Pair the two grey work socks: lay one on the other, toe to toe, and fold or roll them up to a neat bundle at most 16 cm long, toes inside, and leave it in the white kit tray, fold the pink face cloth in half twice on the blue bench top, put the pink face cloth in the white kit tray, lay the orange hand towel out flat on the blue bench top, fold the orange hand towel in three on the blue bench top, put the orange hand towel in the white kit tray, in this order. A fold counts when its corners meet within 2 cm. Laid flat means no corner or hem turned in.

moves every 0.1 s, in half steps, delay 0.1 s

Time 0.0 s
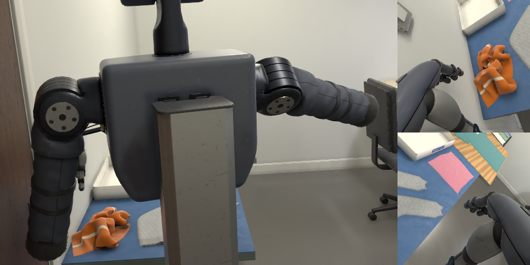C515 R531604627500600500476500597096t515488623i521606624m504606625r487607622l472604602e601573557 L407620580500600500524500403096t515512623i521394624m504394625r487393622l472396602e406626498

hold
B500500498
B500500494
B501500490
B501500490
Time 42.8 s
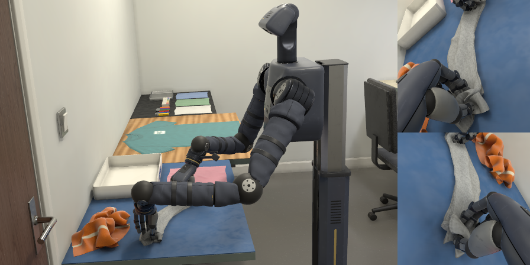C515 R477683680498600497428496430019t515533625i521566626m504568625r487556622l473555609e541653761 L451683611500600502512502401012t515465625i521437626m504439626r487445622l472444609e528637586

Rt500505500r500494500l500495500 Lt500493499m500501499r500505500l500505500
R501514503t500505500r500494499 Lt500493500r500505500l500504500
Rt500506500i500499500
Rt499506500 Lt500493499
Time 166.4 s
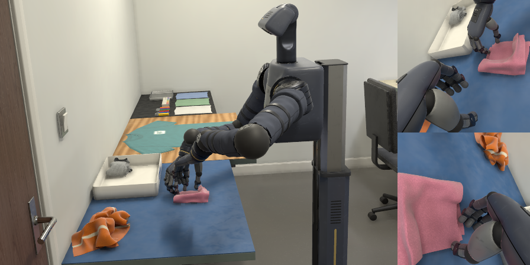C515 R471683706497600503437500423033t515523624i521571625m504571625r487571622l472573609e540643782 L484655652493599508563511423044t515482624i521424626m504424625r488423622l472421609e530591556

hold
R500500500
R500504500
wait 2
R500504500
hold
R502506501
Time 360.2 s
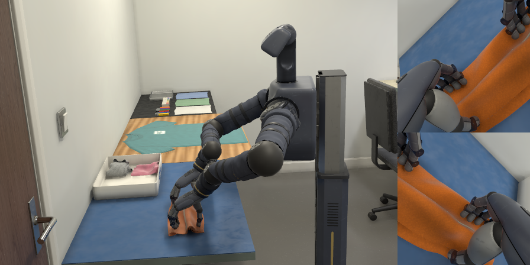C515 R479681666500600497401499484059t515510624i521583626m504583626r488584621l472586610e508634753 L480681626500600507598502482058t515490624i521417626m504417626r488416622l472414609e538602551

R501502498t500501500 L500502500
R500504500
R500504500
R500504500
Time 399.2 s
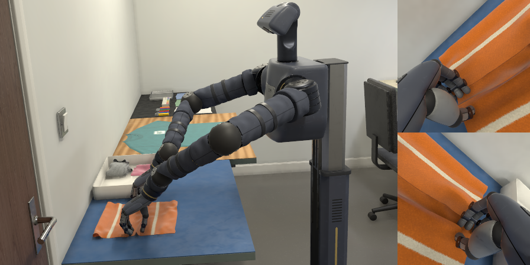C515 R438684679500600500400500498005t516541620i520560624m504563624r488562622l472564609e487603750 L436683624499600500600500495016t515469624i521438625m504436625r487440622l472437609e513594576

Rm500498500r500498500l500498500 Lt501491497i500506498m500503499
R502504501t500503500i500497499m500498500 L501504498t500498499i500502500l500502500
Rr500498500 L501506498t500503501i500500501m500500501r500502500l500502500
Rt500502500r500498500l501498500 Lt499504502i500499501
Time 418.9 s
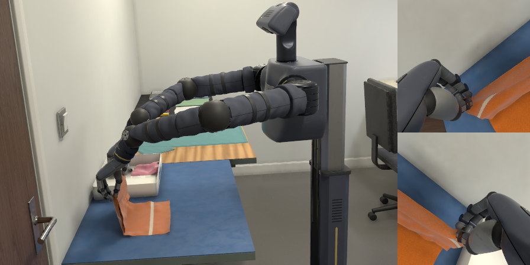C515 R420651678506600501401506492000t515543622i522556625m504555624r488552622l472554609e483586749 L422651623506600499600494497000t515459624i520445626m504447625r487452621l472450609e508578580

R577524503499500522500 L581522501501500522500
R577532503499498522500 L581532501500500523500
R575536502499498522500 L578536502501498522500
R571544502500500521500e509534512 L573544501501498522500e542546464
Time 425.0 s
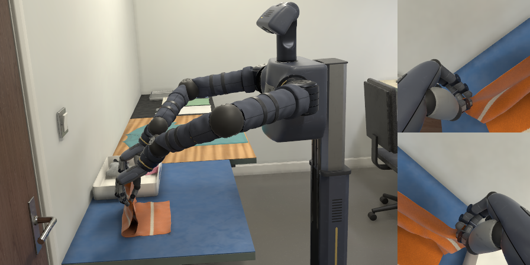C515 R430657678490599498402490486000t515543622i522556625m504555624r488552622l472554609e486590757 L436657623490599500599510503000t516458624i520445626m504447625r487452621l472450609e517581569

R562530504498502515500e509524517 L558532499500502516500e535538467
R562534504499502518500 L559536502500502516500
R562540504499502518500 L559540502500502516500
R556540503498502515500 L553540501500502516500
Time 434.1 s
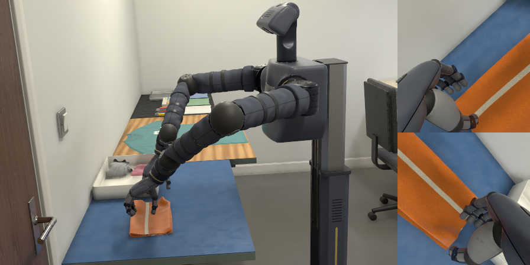C515 R453673682527596506407528478050t515514624i521579626m504579626r488580622l472582609e484585755 L442668629497600506599503486050t515486624i521421625m504421625r488421621l472418609e514578572

R507532500501500494500 L496502502502500497500
R512526500 L498502503
R520516502
R527506502500500500500 L499500502
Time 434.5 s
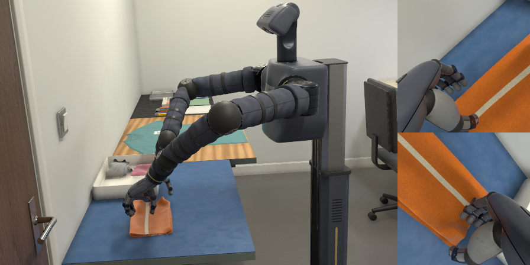C515 R456679682530595507407530478050t515514624i521579626m504579626r488580622l473582609e485589754 L442669629499600507599502486050t515486624i521421625m504421625r488421621l472418609e513578573

R529502503 L499500502
R530500501e501496505
R531500502e501496505
R530500504e501498505 L499502502
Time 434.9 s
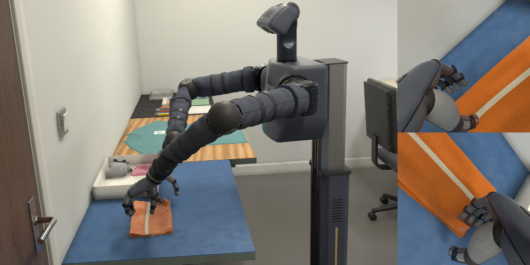C515 R462679682530595507407530478050t515514624i521579626m504579626r488580622l472582609e485589756 L442669630499600507599502486050t515486624i521421625m504421625r488421621l472418609e513578573

R530502504e501502505 L499502502501500498500
R527500502e501502503 L499500502
R519500499e501502503
Re500500500
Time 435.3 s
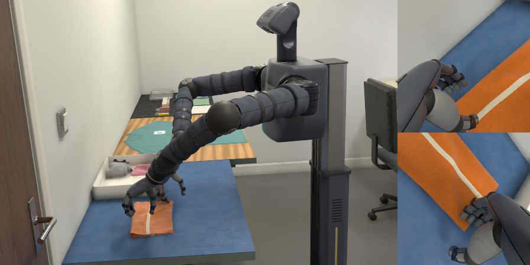C515 R468679683530595507407530478050t515514624i521579626m504579626r488580622l472582609e485589757 L442669630500600507599501486050t515486624i521421625m504421625r488421621l472418609e512578573

hold
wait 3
R502502501
hold
hold
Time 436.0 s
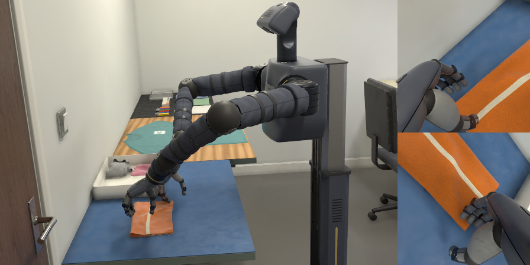C515 R468680683530595507407531478050t515514624i521579626m504579626r488580622l472582609e485589757 L442669630500600507599501486050t515486624i521421625m504421625r488421621l472418609e512578573

hold
R500502500
hold
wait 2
R485490494499500506500
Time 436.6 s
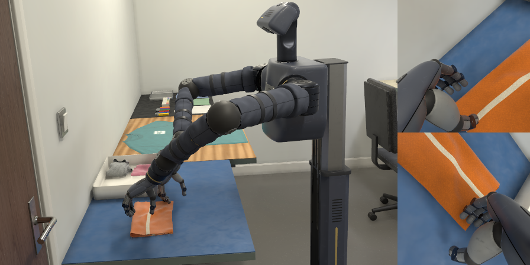C515 R468680683530595507407531478050t515514624i521579626m504579626r488580622l472582609e485589757 L442669630500600507599501486050t515486624i521421625m504421625r488421621l472418609e512578573

R472478488498502511500
R465472484497502512500
R462472482496502514500
R461472484495502516500
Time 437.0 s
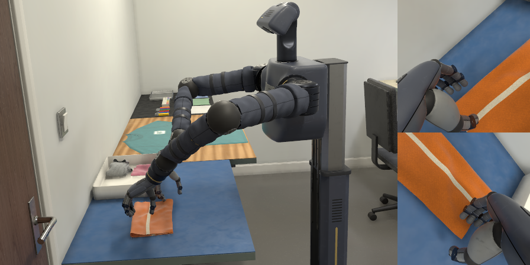C515 R461676680522597505405523478050t515514624i521579626m504579626r488580622l472582609e485587755 L442669630500600507599501486050t515486624i521421625m504421625r488421621l472418609e512578573

R461474484496502519500
R460478481495500520500e497494489
R458480477491500523500e497496489
R462484478490500522500
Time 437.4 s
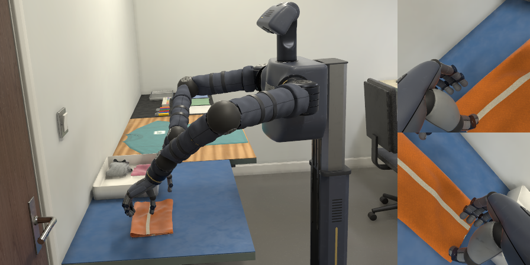C515 R452670676508600501403508478050t515514624i521579626m504579626r488580622l472582609e484586753 L442669630500600507599501486050t515486624i521421625m504421625r488421621l472418609e512578573

R471488483492500518500
R483494493
R497498498498500503500
hold
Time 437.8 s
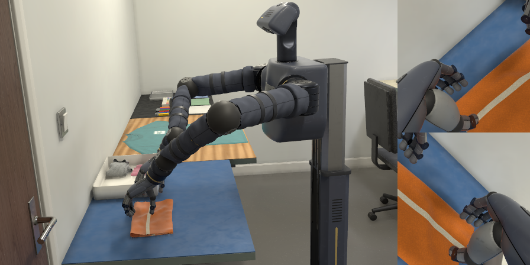C515 R446668673498600496402497478050t515514624i521579626m504579626r488580622l472582609e484587753 L442669630500600507599501486050t515486624i521421625m504421625r488421621l472418609e512578573

hold
R487514499501502498500t500501500i500499500m500499500r500499500l500499500 L500512500499500502500t501498500i500501500m500501500r500501500l500501500
R474530497 L501524503
R471538494501502498500 L501532503t500499500
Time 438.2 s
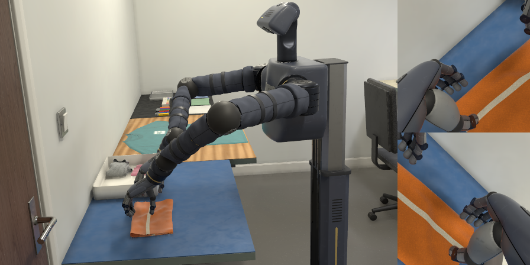C515 R445669672498600496402497479050t515514624i521579626m504579626r488580622l473582609e484588752 L442670630499600507599502486050t515486624i521421625m504421625r488421621l472418609e512579573

R471540494501504498500 L499534502497502501500
R480536498e500518479 L501534503
R492530498e501514487 L501530503
R497528501e502516492 L502528501
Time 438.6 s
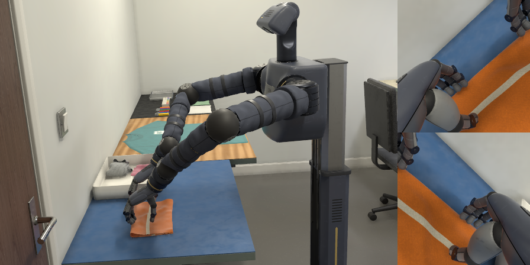C515 R439679671499600497402499481048t515515624i521578626m504578626r488579622l472581609e484594747 L442678630499600505599502485048t515485624i521422625m504422625r488421621l472419609e511586575

R500526500 L500526500
R500516500 L500516500
R500506500
L500502500
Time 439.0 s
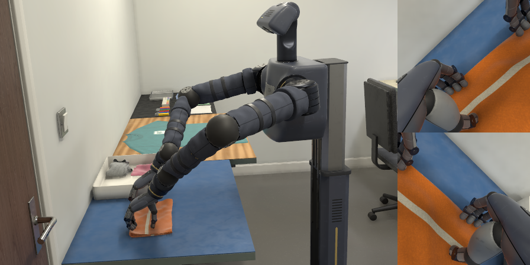C515 R439683671499600497402498481048t515515624i521578626m504578625r488579622l472581609e485596746 L442683631499600506599502485048t515485624i521422625m504422625r488421621l472419609e511588576

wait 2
R500504500 L500504500
R500506500 L500506500
Lt501500500
R500506500m500501500 L500508500
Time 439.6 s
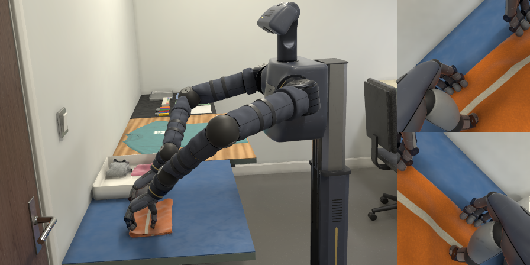C515 R439683671498600497402498481048t515515624i521578626m504578625r488579622l472581609e485596746 L442683631498600505599502485048t515485624i521422625m504422625r488421621l472419609e511589576

hold
Rt499500500 Lm499499500
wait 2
Rt500505501i500495500m500496501r500495500l500495500 Lt501495500i500505500m500504500r500505500l500506500
R500508500t500505500
Ri500495500m500495500r500495500l500495500 L500510500i500505500m500504500l500506500
Rt500506500i500494500m500494500r500495500l500495500 Lt500495500i500505500m500504500r500505500l500506500
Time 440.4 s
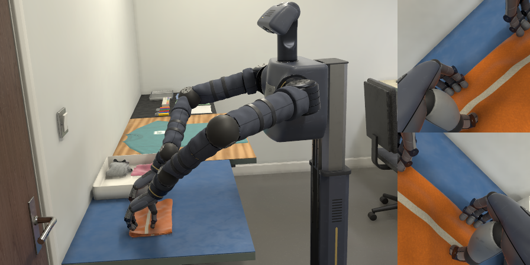C515 R439683671499600497402498481043t515518625i521574626m504576626r488575622l472577609e485597746 L442683631499600505599502485042t515483624i521426625m504425625r488426621l472424609e511589576

Ri500494500r500494500l500495500 Li500505500m500504500l500505500
R499510502i500494500m500495500r500494500l500495500 Li500505500m500504500r500505500l500505500
Rt500506500i500494500m500495500r500494500l500495500 Lt501495500i500505500m500504501r500504500l500505500
Rt500507500i500494500m500495500r500494500l500495500 Lt501494500i500506500m500504501r500504500l500505500
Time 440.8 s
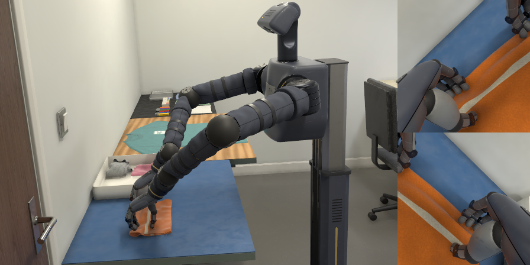C515 R439683671499600496402498481034t515520625i521568626m504570625r488568622l472571609e485597746 L442683631499600505599502485037t514481625i521431626m504428625r488431621l472430609e511589577

Ri500494500m500495500r500494500l500495500 L499512497i500506500m500505500r500504500l500505500
Rt500507499i500493499m500495500r500494500l500495500 Lt500493500i500506500m500506500r500504500l500505500
Rt500508499i500493499m500495500r500494500l500495500 Lt500493500i500507500m500506500r500504500l501505500
Ri500493499m500495500r500494500l500495500 Lt500493500i500507500m500505500r500504500l501505500
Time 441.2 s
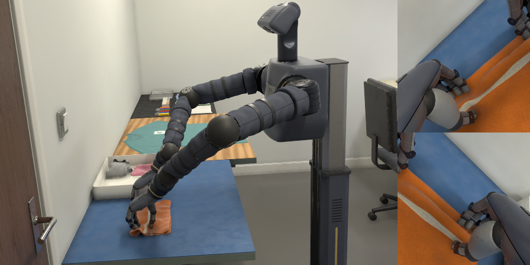C515 R439683671499600496402498481023t515526625i521562626m504564625r488561622l472565609e485597746 L441683631498600506599503485028t515478625i521437626m504432626r488435621l472437609e511589576

Rt500506500i500495500m500495500r500494500l500495500 Lt500492499i500508499m500506499r500504500l500505500
Rt500505500i500495500m500495500r500494500l500495500 Lt500492499i500508499m500506500r500505500l500505500
Rt501506500i500494500m500495500r500494499l500495500 Lt500492499i500508499m500505500r500505500l500505500
Rt501507500i500493500m500495500r500494499l500495500 Li500506500m500505500r500505500l500505500
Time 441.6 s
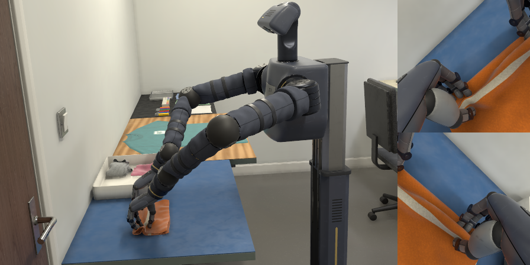C515 R439683671498600496402498481014t514530625i521558626m504559626r487554622l472559609e485597746 L441683631498600506599503485015t515472625i521445626m504438625r488441621l472443609e511589576

Rt501502499i500492499m500495500r500494500l500494500 Lt500494500i500506499m500505500r500505500l500505500
Ri499491498m500494500l501494500 L502512497t500494500i500506499m500505500r500505500l500505500
Ri499495499m500494500l501494500 Lt500495500m500500499r500505500l500505500
Rm500494500 Lt501491498i499506498m500503499r500507500l500503500
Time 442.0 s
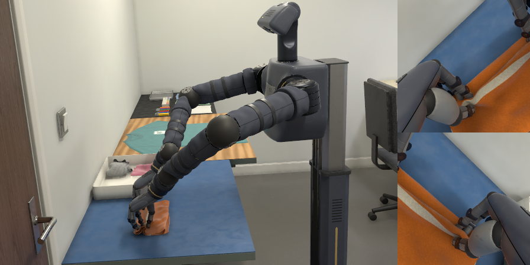C515 R439683671498600496402498481009t515529625i522552626m504554626r487548622l472552609e485597746 L441683631498600506599503485009t515469625i522449626m504441626r488446622l472449609e511589576

R501512503 Lt502483495i499509496m500505498r500507500
Rt500510498i500494498m500499499 Lt502478492i498512495m500507498r500506499
Rt501517496i499491497m500497498 Lt502479493
Rt501523493i499488495m500496497 Lr501505498
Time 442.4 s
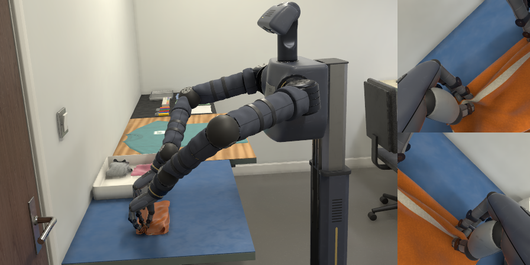C515 R439683671498600496402498481007t516529625i521550626m504551625r487547622l473549609e485597746 L441683631498600506599503485002t515465624i521451625m504445624r487451623l472451609e511589576

hold
hold
R498512503
hold
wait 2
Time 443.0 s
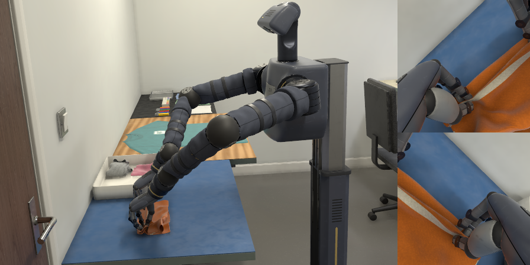C515 R439683671498600496402498481002t517533624i522550625m504550625r487547622l473549609e485597746 L441683631498600506599503485002t515465624i519451625m504445624r488453622l472451609e511589577

R499510502 L500514496
hold
hold
R499512502
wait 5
L501512494
hold
hold
hold
hold
R499492502 L502494497
R501470503 L503474495
R501454503 L504458498
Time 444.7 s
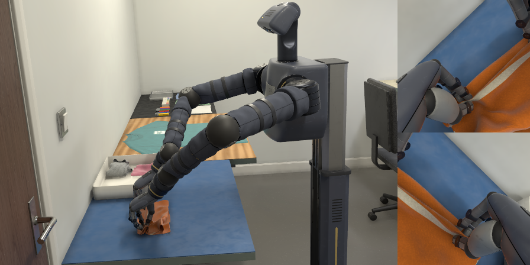C515 R439681671499600497402498481002t517533624i522550626m504550625r487547622l473549609e485595747 L442681631499600506599502485001t515464624i519450625m504447624r488454622l472451609e512587575

R509444505 L509446501m500501500
R519436511499500502500e498456527 L519436507e509458480
R527428513e500452532 L528430512499500502500e512456479
R532426516499498502500e502452536 L534426513501500503500e518454478
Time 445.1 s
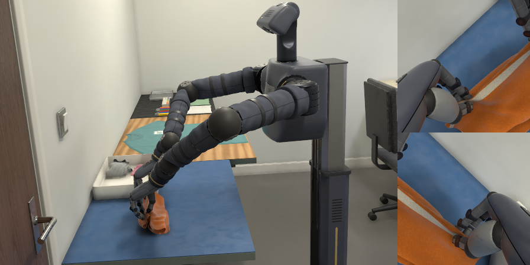C515 R442668672498600496402497481002t517533624i522550626m504550625r487547622l473549609e484586752 L445669632498600506599502485000t515464624i519450625m504448623r488455621l472451609e514579571

R537426517499498502500e505456535 L538424515501498503500
R544432519500498504500e507458539 L547432518500498504500
R551442523500496504500e509466540 L557442522500496504500
R550456522500496504500 L555454521501496503500
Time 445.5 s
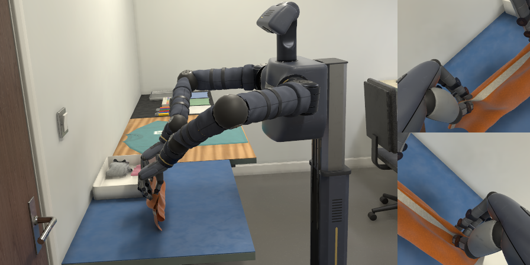C515 R451653676495600495402494479002t517533624i522550626m504550625r487547622l473549609e486578761 L454654636495600506599506487000t515464624i519450625m504448624r488455621l472451609e519571567

R540468519498496503500 L545468517501496503500
R522486510t500518494 L527486509501498503500
R505496503
hold
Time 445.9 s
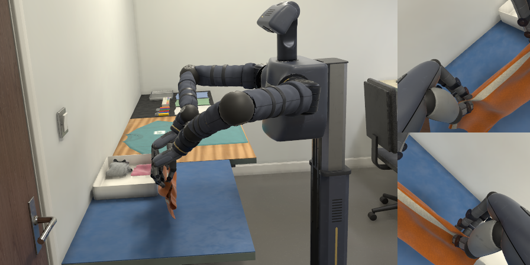C515 R458647679493600494403492477002t517533624i522550626m504550625r487547622l473549609e487576765 L462647639492599506599509489000t515464624i519450625m504448624r488455621l472451609e521570565

hold
hold
hold
hold
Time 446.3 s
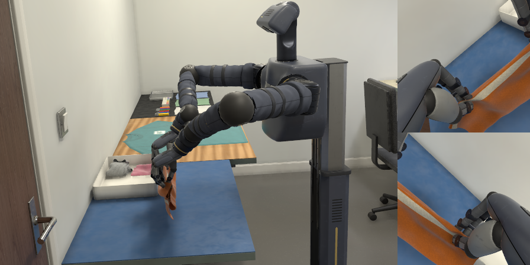C515 R458647679493600494403492477002t517533624i522550626m504550625r487547622l473549609e487576765 L462648639492599506599508489000t515464624i519450625m504448624r488455621l472451609e521570565

hold
hold
R500500500
hold
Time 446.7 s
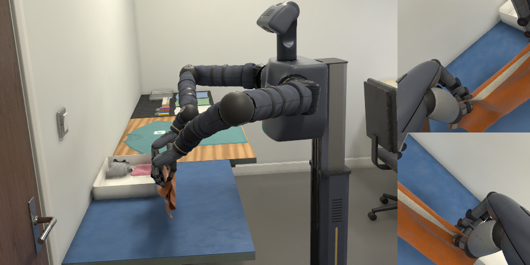C515 R458647679493600494403492477002t517533624i522550626m504550625r487547622l473549609e487576765 L462648639492600506599508489000t515464624i519450625m504448624r488455621l472451609e521570565

hold
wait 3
R489520496500500504500 L487520495501502503500
R477540489499502509500e492526479 L474542489500502507500e497516498
R466556483498502511500e491536472 L462558485501502510500e494540503
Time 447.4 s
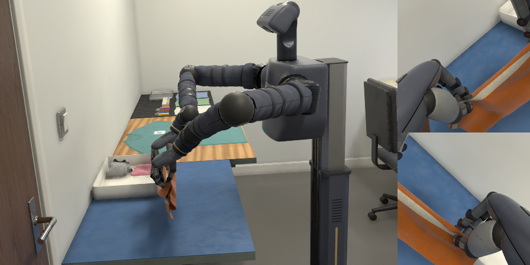C515 R456650679491599494403490477002t517533624i522550626m504550625r487547622l473549609e486579763 L460650638491599507599510489000t515464624i519450625m504448624r488455621l472451609e520573565

R460562481497502512500e493548468 L455562483500504512500
R459566483498502515500e495550469 L456564481501504514500
R460564486497502517500 L455562483503502515500
R460562486495502516500 L455562485503502515500
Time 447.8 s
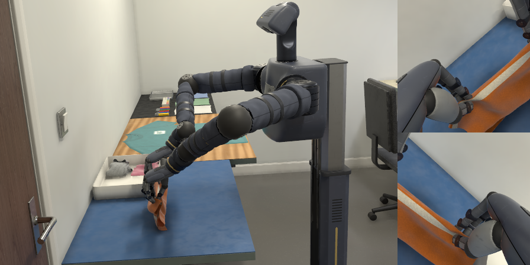C515 R447664675481598493404480479002t517533624i522550626m504550625r487547622l473549609e485589756 L450664635482598508597519486000t515464624i519450625m504448624r488455621l472451609e519584566

R459558487496502514500 L454560487503502515500
R459552490498500511500 L458554489502502513500
R463546492498500508500e502530476 L463546492
R470536496500500500500 L470538496500500500500
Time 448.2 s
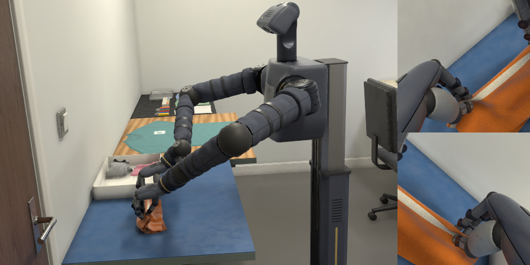C515 R438675672473596492406472481002t517533624i522550626m504550625r487547622l473549609e486598751 L440676632473596509595528485000t515464624i519450625m504448624r488455621l472451609e519596569

R476528498502500489500 L476528498499500490500e475496527
R482522499503500479500 L484522500496500479500e460464537
R488516500506500471500 L488516500494500471500e452446546
R490510501506500474500 L491510499496500472500e462456541
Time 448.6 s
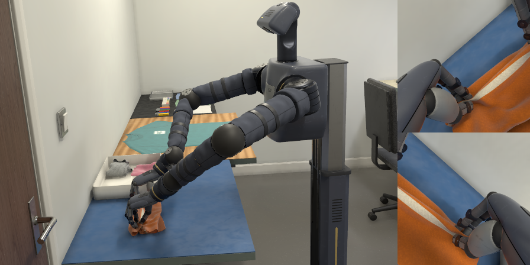C515 R434681672484598494404483480002t517533624i522550626m504550625r487547622l473549609e485597746 L436682632484598508597517485000t515464624i519450625m504448624r488455621l472451609e511590577

R496506500505500480500 L496506500496500479500e476472530
R498504499503500488500 L498506499497500489500
hold
L501504498
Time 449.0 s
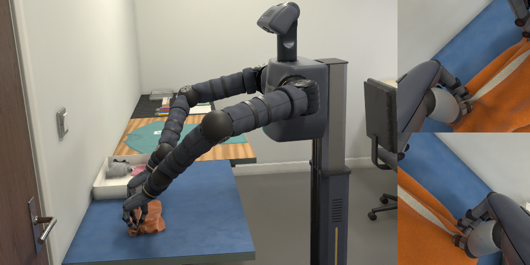C515 R433682672496600496402496480002t517533624i522550626m504550625r487547622l473549609e484595744 L436682632496600506599504485000t515464624i519450625m504447624r488455621l472451609e507586581

hold
L498500499
hold
L500502500
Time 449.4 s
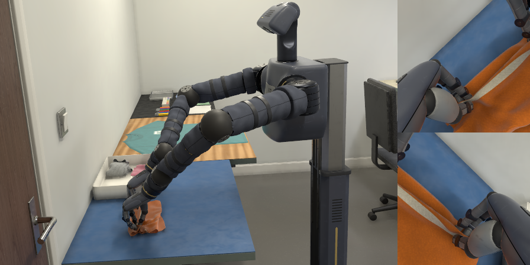C515 R433682672496600496402496480002t517533624i522550626m504550625r487547622l473549609e484595744 L435682632497600505599504485000t515464624i519450625m504447624r488455621l472451609e507586581

hold
L500500500
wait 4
Rt499514495i498493497m501500499r500504500l498504501 L500502500t502487495i501508497m500498500r499496500l499497501
Rt498500499i499510501m500513501r499518502l497516502 L501504498t501502499i502491501m500487502r498482502l497485502
Rt498485500i500524501m500521501r499528501l498529501 L501504498t500518501i501475501m500480502r498473502l499473501e507508492
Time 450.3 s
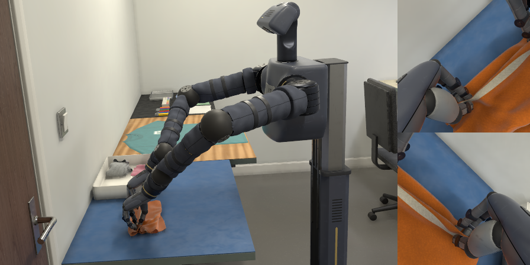C515 R433682672496600496402496480003t517534624i522551626m504551625r487549622l472551610e484595744 L436682632497600505599504485001t515464624i520450626m504446624r488453621l471449610e507586581

Rt498479501i500526501m500523501r499528501l501529499 Lt500524501i500471500m500477502r499474501l501472499
Rt499479501i499522499m500516500r501516499 Lt500522501i500476499m500482500r501485499
Rt500490500i499520497m500511500r501509498l502508498 Lt500511500i500489499m500487500r502491499l502491498
Ri499515497l501503499 Lt500505499m500492499r501493499l501496499
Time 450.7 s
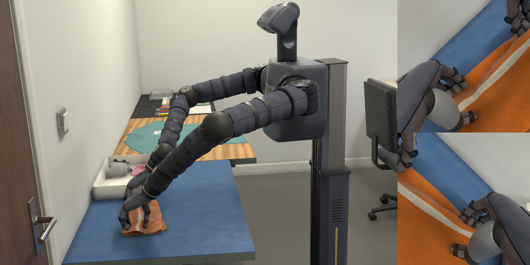C515 R433682672496600496402496480047t515514625i521576626m504576626r487578623l472581610e484595744 L436682631496600505599504485049t515485625i521421626m504421625r487425622l472420610e508587581

Ri500508499m500504500 L500502500m500499500
Ri500497501 Lm500502500
Ri500493502
hold
